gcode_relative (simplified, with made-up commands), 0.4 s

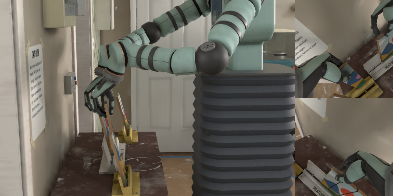R 510 49 206, -29 21 -93, 96 5 -29, 20, tips 12 22 105, 17 54 106, 3 54 106. L 467 237 231, -25 -19 -95, -97 0 25, 6, tips 13 -29 105, 18 -48 105, 3 -47 106. Base. Camera 387 1573 531, -4 -98 -19, -100 4 0

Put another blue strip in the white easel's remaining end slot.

T1 G91 G1 X-5.6 Y-68.1 Z18.4 A-0.3 B-0.3 C-0.3 S20.1
T1 M100 (thumb) 0.0 -1.4 -0.5
T1 M100 (index) 0.0 1.5 -0.5
T1 M100 (middle) 0.0 1.6 -0.5
T2 G91 G1 X15.2 Y-68.4 Z-14.1 A0.0 B-0.4 C0.0 S0.0
